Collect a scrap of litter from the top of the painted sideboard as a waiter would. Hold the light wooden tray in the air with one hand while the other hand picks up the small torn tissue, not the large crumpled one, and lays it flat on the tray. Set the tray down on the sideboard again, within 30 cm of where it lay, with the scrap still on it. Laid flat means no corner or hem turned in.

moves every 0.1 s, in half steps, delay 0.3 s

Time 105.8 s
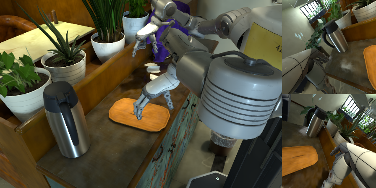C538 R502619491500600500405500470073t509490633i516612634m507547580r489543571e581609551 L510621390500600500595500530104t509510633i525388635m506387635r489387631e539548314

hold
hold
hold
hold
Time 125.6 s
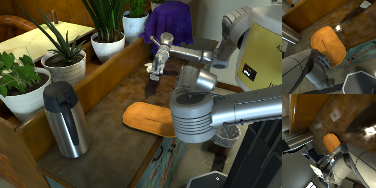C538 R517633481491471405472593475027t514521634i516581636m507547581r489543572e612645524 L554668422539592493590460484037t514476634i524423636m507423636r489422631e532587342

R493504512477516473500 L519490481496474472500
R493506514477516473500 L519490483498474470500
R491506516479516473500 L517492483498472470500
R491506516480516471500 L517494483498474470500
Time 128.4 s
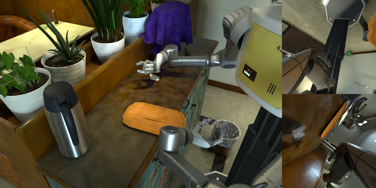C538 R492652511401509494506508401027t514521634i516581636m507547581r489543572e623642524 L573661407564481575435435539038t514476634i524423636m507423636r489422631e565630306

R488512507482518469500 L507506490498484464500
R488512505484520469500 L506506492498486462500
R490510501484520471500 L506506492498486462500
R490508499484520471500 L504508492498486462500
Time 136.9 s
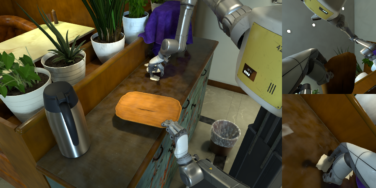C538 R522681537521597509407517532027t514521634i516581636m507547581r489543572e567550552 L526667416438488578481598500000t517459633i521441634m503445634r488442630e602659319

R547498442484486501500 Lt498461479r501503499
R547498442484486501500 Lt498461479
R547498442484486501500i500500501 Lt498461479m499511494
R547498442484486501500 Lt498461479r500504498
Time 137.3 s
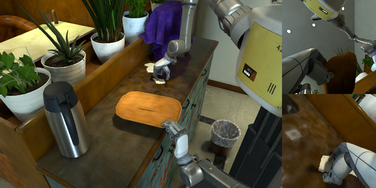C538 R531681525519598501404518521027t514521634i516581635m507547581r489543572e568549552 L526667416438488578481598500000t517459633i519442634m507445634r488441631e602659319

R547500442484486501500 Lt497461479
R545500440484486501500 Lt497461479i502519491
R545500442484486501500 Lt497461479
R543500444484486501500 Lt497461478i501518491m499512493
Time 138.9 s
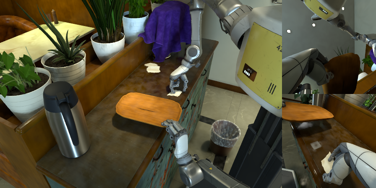C538 R551680497517596480402516493027t514521634i516581635m507547581r489543572e574556555 L526667416438488578481598500001t517460633i524441634m509444635r489439631e602659319

R490502499505484518500 Lt497461479
R490504499505484518500 L504496500t497461479i498513495
R490504499507484516500 Lt497461479
R490504497507486514500 Lt497461479m496513493
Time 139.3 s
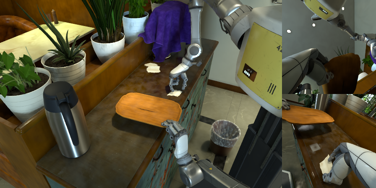C538 R549678497510598485401508485027t514521634i516581636m507547581r489543572e574555555 L526667415438488578481598500001t517460633i525442634m509444634r489439631e602659319

R494506498503490510500 Lt497461479i497512495r500507496
R498510498502494506500 Lt497461479
R502514498 Lt497460479i497513495
R502514498 Lt497460479i498514494r500505497
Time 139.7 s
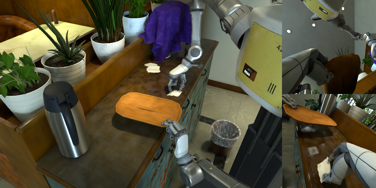C538 R546680497502599489403499476027t514521634i516581636m507547581r489543572e576559556 L526667416438488578481598500001t517460633i525441634m509444635r489439631e602659319

R502508498 Lt497460479
Lt497460479
Lt497461479i497512495
R502500500500500502500 Lt497461479
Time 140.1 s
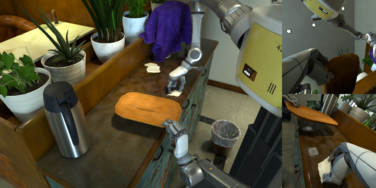C538 R546682497501599490403498475027t514521634i516581636m507547581r489543572e578562557 L526667416438488578481598500001t517460633i526441634m509444635r489439630e602659319

Lt497461479
Lt497460479
Lt497460479
R502502498 Lt497460479
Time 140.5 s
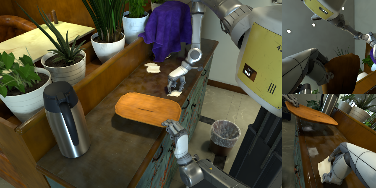C538 R546682497500599490403498475027t514521634i516581636m507547581r489543572e578562557 L526667416438488578481598500001t517460633i526441634m509444635r489439630e602659319

R502504500 Lt497460479
R504504500498508500500 Lt497460479
R506504502498516500500 Lt497460479
R510502503498526502500t500499501 Lt497460479
R512502503496532502500 Lt497460479
R514502505496536502500 Lt497460479m497514492
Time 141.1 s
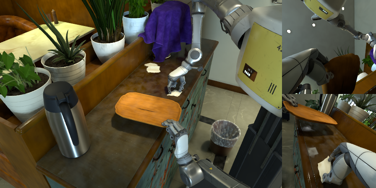C538 R546682497501599489402498480026t514522634i517581636m507547581r489543572e579563557 L526667416438488578481598500001t517460633i526441634m509444635r489439630e602659319

R516504505496536502500 Lt497460479
R516504505496536502500t499496501 Lt497460479m498513493
R514504503496534502500t499494501 Lt497461479r500505498
R512504503496532502500 Lt497461479i497513495m502511494
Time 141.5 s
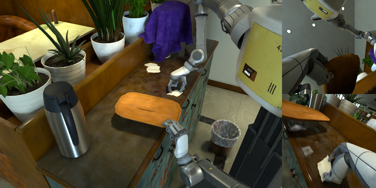C538 R547682498498599486400498503024t514524634i517581636m507547581r489543572e584567558 L526667416438488578481598500001t517460633i526441634m504444635r489439630e602659319

R512504503498530502500t499493501 Lt497461479
R510504503498522502500t499492501 Lt497461479i497514494m502512493
R508504500498512500500t499492500 Lt497461479
R504502500497504490500t499492500 Lt497461479
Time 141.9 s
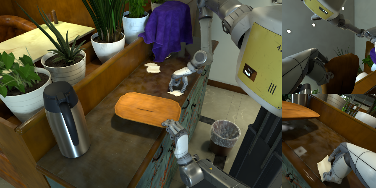C538 R549682499494599485403498526024t514524634i517581636m507547581r489543572e589571559 L526667416438488578481598500001t517460633i526441635m505444635r489439630e602659319

R504498500493498482500t499492500 Lt497461479
R510496499491496477500t500498500 Lt497461479i496513495
R522496495491496477500t501503500 Lt496461479
R534498492493498486500t501505500 Lt496461479i497514494
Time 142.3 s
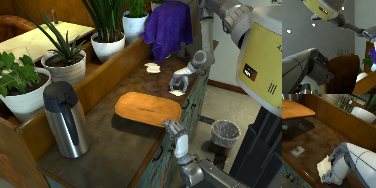C538 R550682499500598482405506530031t513517634i517581636m507547581r489543572e587569559 L527667416438488578481598500001t517460633i526441634m504444635r489439630e602659319

R539500490i499499500 Lt496461479i497516493
R529502492 Lt496461479
Lt496461479i497515494
Lt496461479i499516493
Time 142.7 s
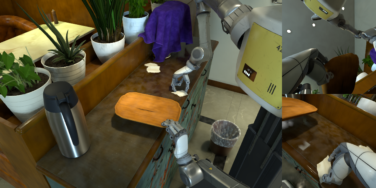C538 R555681498510597477405516528028t514520634i516580636m507547581r489543572e584563558 L526667416438488578481598500001t517460633i525441634m504444635r489439630e602659319

Lt496461479
R506502498i500501500 Lt495461479
R512502497 Lt495461480i496513495
R520502495 Lt495461479
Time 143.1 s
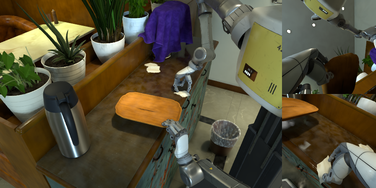C538 R556681497510597477405516528026t514521634i516579635m507547580r489543572e585564558 L526667416438488578481598500001t517460633i526441634m504444635r489439630e602659319

R522502493i500501500 Lt495461479
R520500495498500500500 Lt495461479i498516493m501513492
R514494497498500504500 Lt495461479
R510488497499502512500 Lt495461479
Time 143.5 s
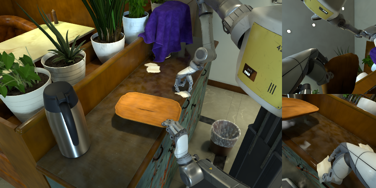C538 R559681497510597477405516528027t514521634i516580635m507547581r489543572e586565559 L526667416438488578481598500001t517459633i524440635m504444635r489440630e602659319

R520486493503502522500 Lt494462479i496514494
R539488488504500528500 Lt494461480i496513495m500513493r500506497
R549494487506498532500 Lt495461479i497514494
R551500487506498534500 Lt495461479i498516493
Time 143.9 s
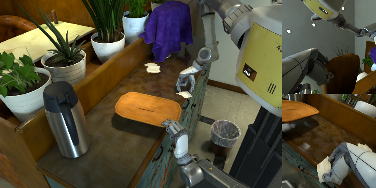C538 R561680496501597477404508528027t514521634i516581635m507547581r489543572e591567559 L526667416438488578481598500001t517460633i526441634m506444635r489439630e602659319

R545506488506500534500 Lt495461479i497515493m499512493r500505498
R537510488504500534500 Lt494462479i496514494m498512493
R529512490508498534500 Lt494462479
R525512491510498533500 Lt495461479i498515494
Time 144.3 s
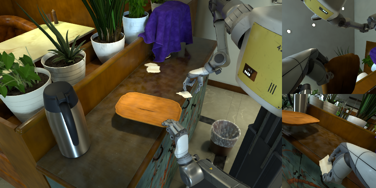C538 R569679494479596482405484527027t514521634i516581635m507547581r489543572e611578559 L527667416438488578481598500001t517460633i526441634m508444635r489439630e602659319

R518512493512498533500 Lt494462479m500514492
R514512495512498533500e539554478 Lt494462479
R510512497512498533500 Lt495462479i496514494
R508512498512496533500 Lt495461479i496514494
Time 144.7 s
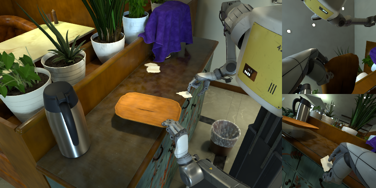C538 R573682492456589489412460524027t514521634i516581635m507547581r489543572e625589554 L526667416438488578481598500001t517459633i526441635m504444635r489439630e602659319

R506512498512496535500 Lt495461479i497515494
R506512498512496535500 Lt495462479i498516493
R502512498512496533500 Lt495462479
R500512500514496533500 Lt495461479i496515494
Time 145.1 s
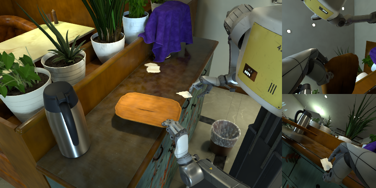C538 R574684493436576495424437517027t514521634i516581635m507547581r489543572e631600549 L526667416438488578481598500001t517459633i525440635m505444635r489440630e602659319

R498510500514498535500 Lt495461479
R498510500512502535500 Lt495461480
R496510498510502535500 Lt495462480i498517493
R496510498510502535500 Lt495462480
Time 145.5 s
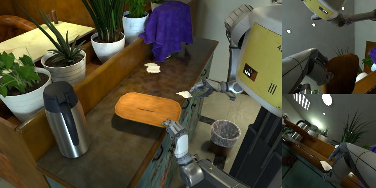C538 R573685493419559500442419508027t514521634i516581635m507547581r489543572e635611544 L527667416438488578481598500001t517459633i524440635m505444634r489440630e602659319

R492508502508502534500 Lt495461479
R488508501506502532500 Lt495461480i497515494
R488506501504500528500 Lt495461480
R490504499501500522500 Lt495461479
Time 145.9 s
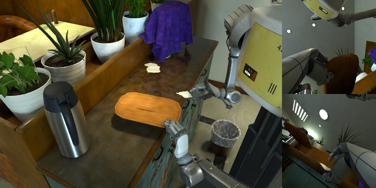C538 R571686493407536505464407503027t514521634i516581635m507547581r489543572e635622536 L527667416438488578481598500001t517460633i526441635m505445634r489440630e602659319

Lt495461479i497515493m501514492
Lt495461479
Lt495461479
Lt495461479m501514491
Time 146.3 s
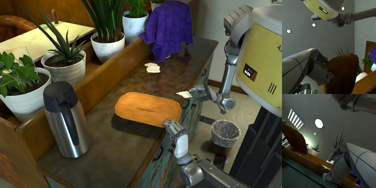C538 R569687494402520505480402501027t514521634i516581635m507547581r489543572e633629532 L526667416438488578481598500001t517460633i525441635m504445634r489440630e602659319

Lt495461479
Lt495461479m500513492
Lt494461479i497514494m498510494
R500500500 Lt494461479m496509495
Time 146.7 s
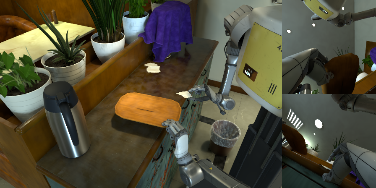C538 R569687494402521505479402501027t514521634i516581635m507547581r489543572e633629532 L527667416438488578481598500001t517460633i526441634m508444634r489440630e602659319

Lt494461479
Lt495461479m498512494
Lt495461479m499513492
Lt495461479m499513493
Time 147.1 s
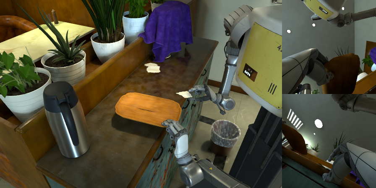C538 R569687494402521505479402501027t514521634i516581635m507547581r489543572e633629532 L526667416438488578481598500001t517460633i526441634m506444635r489439630e602659319

Rt501504500i500497500 Lt495461479m498512493
Rt501506500i500495500 Lt495461479
Lt494462480m496510495
Rt501505500i500495500 Lt495461479m497511494
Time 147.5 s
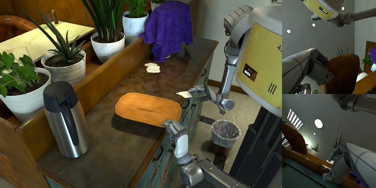C538 R568687494402521505479402501026t514522634i516580635m507547581r489543572e633629532 L526667416438488578481598500001t517460633i526441634m509444635r489439630e602659319

Rt501504500i500495500 Lt495461479m498512493
Rt501504500i500495500 Lt495462479m499513492
Rt501504500i500495500 Lt495462479m498513493
Rt501504500i500495500 Lt495462479m497511494
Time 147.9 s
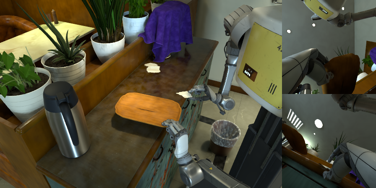C538 R569687494402521505479402501016t515528634i516574635m507547580r489543572e633629532 L526667416438488578481598500001t517460633i526441634m507444635r489439630e602659319

Rt501504500i500495500 Lt495462480
Rt501504500i500495500 Lt495462480m499514492
Rt501505500i501495500 Lt495462480
Rt501504500i501495500 Lt495462480m498513493
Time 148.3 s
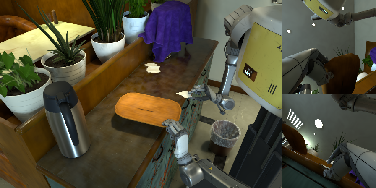C538 R569687494402521505479402501009t516533634i517568636m507547580r489543572e633629532 L526667416438488578481598500001t517460633i526441634m506444635r489439630e602659319

Rt501504500i501495500 Lt494462480m496510494
Rt501504500i500495500 Lt494462480m497512494
Rt501504500i500495500 Lt495462480m500515491
Rt501504500i500495500 Lt495462480r500506497
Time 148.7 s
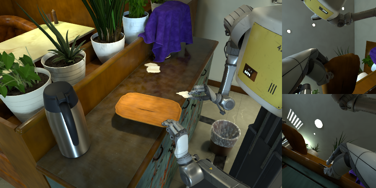C538 R569687494402521505479402501000t516538634i518562636m507547581r489543572e633629532 L526667416438488578481598500001t517460633i526441634m505444635r489439630e602659319

Rt501504500i501495500 Lt495462480
Rt501504500i501494499 Lt494462480m499513492
Rt501505500i501494498 Lt494462480m499513493
Rt501507499 Lt494462480m498512493
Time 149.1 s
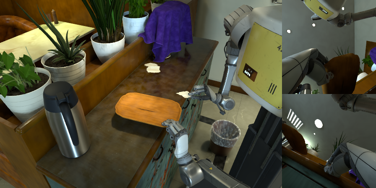C538 R569687494402521505479402501000t517542635i518558636m507547581r489543572e633629532 L526667416438488578481598500001t517460633i526441634m507444634r489439630e602659319

Rt501504499i501496499 Lt494462480m497511494
Rt501508497i501491497m500500498r500500498 Lt494462480
Rt501513495i502486495m500500496r500500497 Lt495462480m501516490
Rt501515495i502485495r500500497 Lt495462480i496515494m501515491
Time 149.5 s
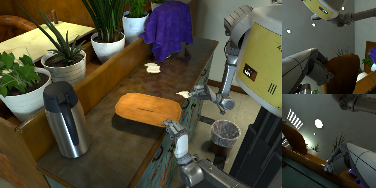C538 R569687494402521505479402501000t517543635i518558636m507547581r489543572e633629532 L526667416438488578481598500001t517460633i526441634m504444634r489439630e602659319

Rt502515495m500500497r500500497 Lt495462480
R504498500t502515495m500500497r500500497 Lt495462480m500514492
Rt502515495m500500497r500500497 Lt495462480i498517493m501515491r500504498
Rt502515495m500500497r500500497 Lt495462479m501516490
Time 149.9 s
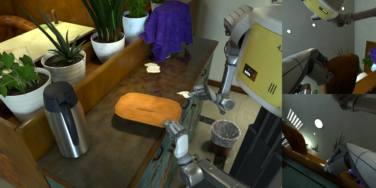C538 R569687494402521505479402501000t517542635i518556636m507547576r489543568e633629532 L526667416438488578481598500001t517459633i524440635m504445634r489440629e602659319

Rt502515495m500500497r500501497 Lt495462480
Rt502515495m500500497r500501497 Lt494462480i496515494m500513492
Rt502515495m500500497r500501497 Lt495461480i496514494m498511494
Rt502515495m500500497 Lt495461480m498510494
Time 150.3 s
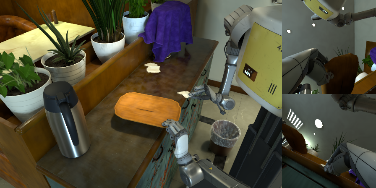C538 R569687494402521505479402501000t517542635i518556636m507547573r489544564e633629532 L526667416438488578481598500001t517460633i526442634m507445634r489440630e602659319

Rt502515495m500501497r500501498 Lt495461479i497515493m499512493
Rt502515495 Lt495461479m500514491
Rt502515495m500501499r500502499 Lt495461479m499513492
Rt502515495 Lt495461480m499513493
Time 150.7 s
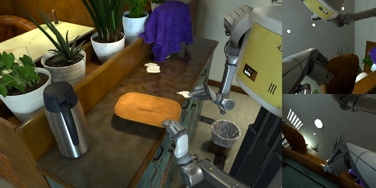C538 R569687494402521505479402501000t517542635i518556636m507548569r489545561e633629532 L526667416438488578481598500001t517460633i525441634m506444634r489440630e602659319

Rt502515495 Lt495461479m498511494
Rt502515495 Lt494462480i498515494m497509496
Rt502515495 Lt495461480m497510495
Rt502515495 Lt495461480m498512494
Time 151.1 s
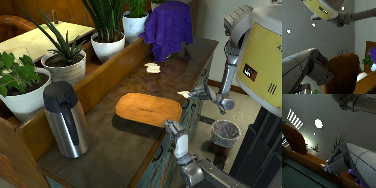C538 R569687494402521505479402501000t517542635i518556636m507548568r489547560e633629532 L526667416438488578481598500001t517460633i524441634m508444634r489440630e602659319

Rt502515495 Lt495462480m498512493
Rt502515495 Lt495462479m499513492
R504490500t502515495 Lt495462480
R504474500t502515495 Lt495462479m498512493r499504498
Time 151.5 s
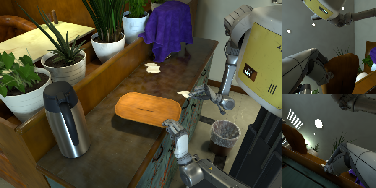C538 R569687494402521505479402501000t517542635i518556636m507548568r489547560e633629532 L526667416438488578481598500001t517460633i525441634m507444635r489440630e602659319

R504460498t502515495 Lt494462480m497510495
R502452496502498502500t502515495 Lt495461480m498511494
R496446494502492502500t502515495 Lt495462480m499514492
R488442491500484502500t502515495 Lt495462480m498512493
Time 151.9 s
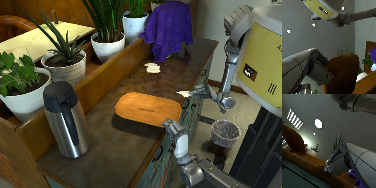C538 R569683494402521505479402501000t517542635i518556636m507548568r489547560e633626535 L526667416438488578481598500001t517460633i525441634m506444634r489440630e602659319

R483436489500478500500t502515495 Lt495461480m497511494
R477430487500474502500t502515495 Lt495462480m498512493
R477430485500476502500t502515495 Lt495462479m499513492
R479440487500478502500t502515495 Lt495462479m499514491
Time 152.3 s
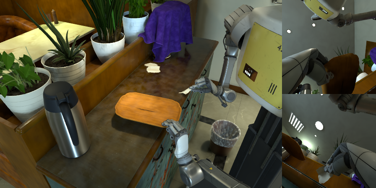C538 R567671492402521496479402499000t517542635i518556636m507548568r489547560e630616543 L527667416438488578481598500001t517460633i525441634m507444635r488439630e602659319

R485452489500482502500t502515495 Lt495462479m498512493
R488464491500486502500t502515495 Lt494462480m496510495
R494478494500492502500t502515495 Lt494462480
Rt502515495 Lt495461480m498512494
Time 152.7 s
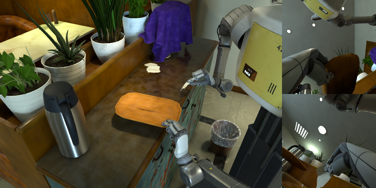C538 R562659489404521481479402496000t517542635i518556636m507548568r489547560e621606551 L526667416438488578481598500001t517460633i525441634m509444634r488439630e602659319

Rt502515495 Lt495461480m499514492
R504498498t502515495 Lt495461480
Rt502515495 Lt495461480m498512493
Rt502515495 Lt495461480
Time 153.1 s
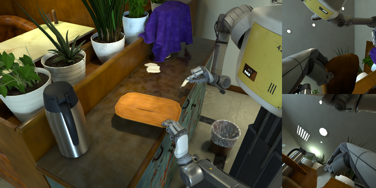C538 R561656488405521478480402495000t517542635i518556636m507548568r489547560e619603552 L526667416438488578481598500001t517460633i525441634m508444635r488439630e602659319

Rt502515495 Lt495461479
Rt502515495 Lt495461479
Rt502515495 Lt495461480m497511494
Rt502515495 Lt495461480
Rt502515495 Lt495461479m497512493
